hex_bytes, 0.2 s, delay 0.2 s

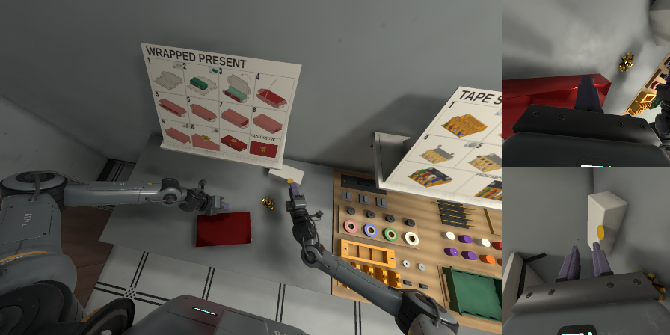R 189 769 216, -4 38 93, 2 93 -38, 26. L -118 802 137, 50 87 3, 87 -50 6, 0. Base. Camera 890, 0 92 38, 100 0 0

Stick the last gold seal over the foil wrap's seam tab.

7DD87C843881801801B93800800800800800800FFF800800800
